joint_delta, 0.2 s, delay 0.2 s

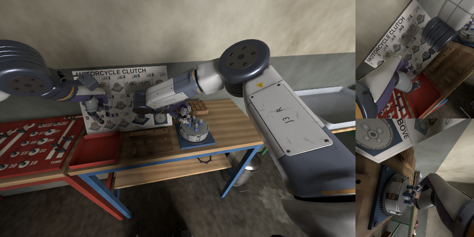R joints 112 1 -125 82 -95 115 -94, 539 -137 933, -38 -66 -64, 82 -56 9, 0, tips 13 35 124, 16 55 125, 6 45 63, -10 43 56, -22 42 51. L joints 119 57 -97 121 84 -73 53, 498 176 1033, 0 0 -100, -97 26 0, 11, tips 15 -28 124, 15 -66 126, 7 -43 74, -10 -40 66, -22 -39 59. Torso joints 586. Base. Camera 134 -15 1306, 74 -13 -65, -18 -98 0

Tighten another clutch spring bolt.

R500500501499502501501503t500497500i499504500m500500500r500500500l501499501 L500500500501500500500501t500500500i500500500m500500500r500500500l501500500 B500500500
